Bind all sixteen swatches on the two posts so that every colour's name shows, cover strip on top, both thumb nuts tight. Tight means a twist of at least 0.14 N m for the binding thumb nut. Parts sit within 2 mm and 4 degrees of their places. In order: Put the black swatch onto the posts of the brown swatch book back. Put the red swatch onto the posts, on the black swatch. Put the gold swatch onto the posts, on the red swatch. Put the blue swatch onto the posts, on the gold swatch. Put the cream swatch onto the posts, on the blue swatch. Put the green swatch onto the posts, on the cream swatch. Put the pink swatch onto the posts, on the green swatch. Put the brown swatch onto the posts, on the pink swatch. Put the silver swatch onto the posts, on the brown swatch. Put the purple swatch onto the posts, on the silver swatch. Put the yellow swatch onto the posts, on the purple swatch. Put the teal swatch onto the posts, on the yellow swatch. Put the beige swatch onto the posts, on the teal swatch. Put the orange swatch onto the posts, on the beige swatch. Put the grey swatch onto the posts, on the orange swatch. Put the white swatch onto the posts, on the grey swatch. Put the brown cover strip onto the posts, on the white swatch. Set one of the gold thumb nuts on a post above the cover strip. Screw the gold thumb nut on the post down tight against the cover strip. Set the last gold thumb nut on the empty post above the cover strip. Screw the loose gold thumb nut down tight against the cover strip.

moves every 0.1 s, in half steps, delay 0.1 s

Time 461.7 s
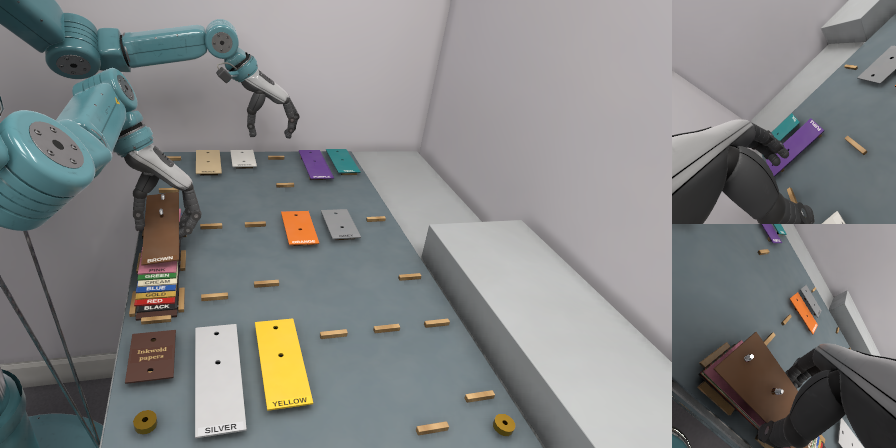C532 R435613421486595472597519517045t514514625i519571623m504577626e427557358 L470600510500600500403500475065t515493624i522414626m504413626e377559487

Rt503510499i502504503
R502500501500500500500t503510499 L502502501
hold
Ri500501500
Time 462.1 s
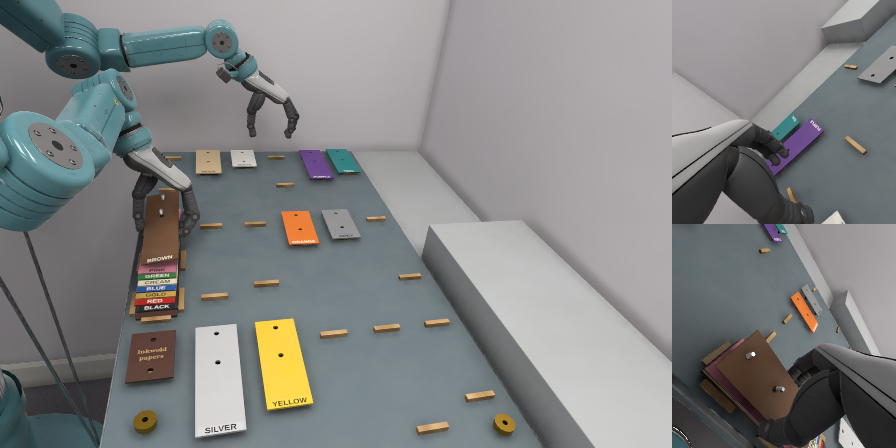C532 R434612421487595472597518517042t516517625i520570624m504577625e427558357 L470601510500600500403500475065t515493624i522414626m504413626e377559487

R500508500t502506499
Rt501504499
Rt501502499
Rt501502499
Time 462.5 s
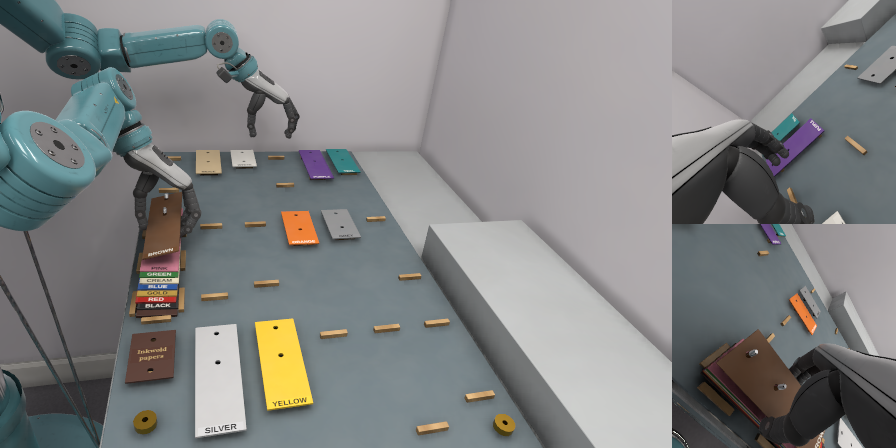C532 R435612421487595472597518517041t516518624i520572623m504577626e427557358 L470600510500600500403500475065t515493624i522414626m504413626e377559487

Rt500501500
Rt500501500i500501500m500501500
Rt501501500i500503500m500502500
Rt501501500i500504501m500503500
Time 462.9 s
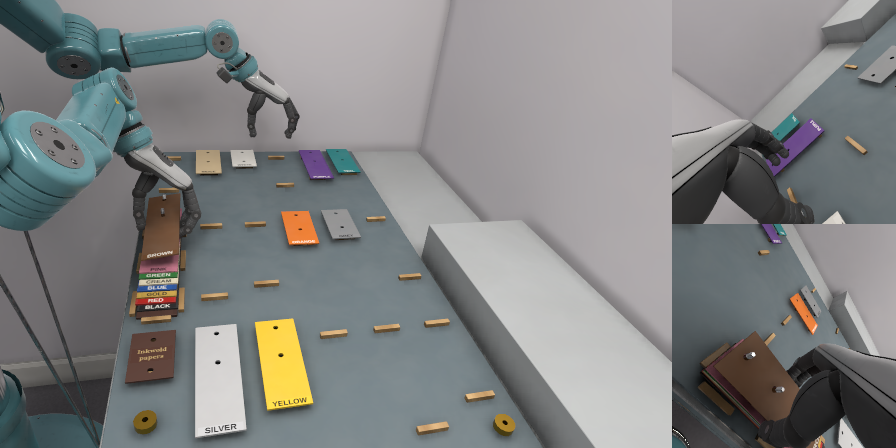C532 R434613421487595472597519517044t515515624i520571623m504577626e426557358 L470600510500600500403500475065t515493624i522414626m504413626e377559487

Rt501500500i500505501m500503500
Rt501495500i500511502m500508500
Rt501490500i501519502m500511500
R503502499t500492500i502522502
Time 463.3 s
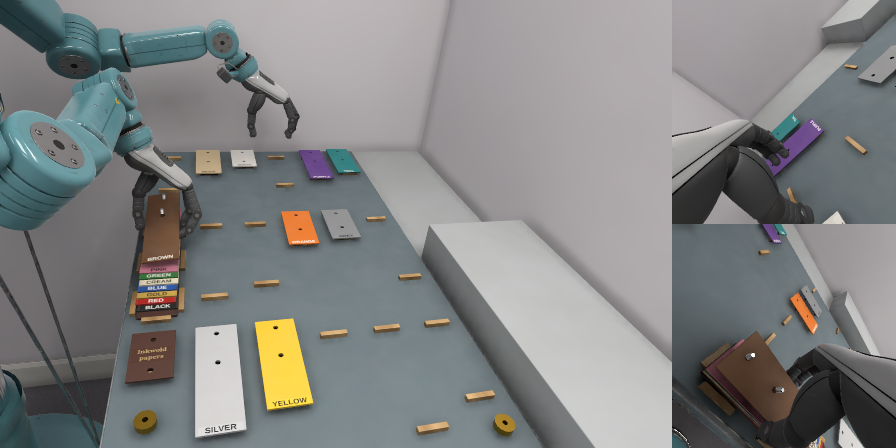C532 R434612421487595472597519517048t515513624i519572623m504581626e426557358 L470600510500600500403500475065t515493624i522414626m504413626e377559487

R503492499t500496500i503524501m500502500
R503484497i503522500m500498500e517486500
R502472501t500501500i501499500e523478502
R500468500i499491500e520480504
